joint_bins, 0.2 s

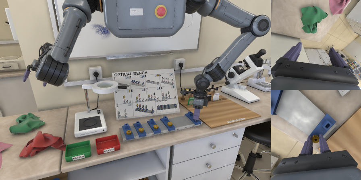R joints -24 71 -77 120 17 -46 -164, -22 -311 60, 0 0 -100, 84 -54 0, 26. L joints -41 17 33 129 14 -88 0, 191 592 257, 0 57 -82, -48 72 50, 94. Torso joints 578. Base. Camera -766 142 562, 91 -13 -39, -14 -99 -2

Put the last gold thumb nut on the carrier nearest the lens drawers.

129 125 128 124 126 130 128 1 128 128 128 128 128 128 128 255 128 128 128 128
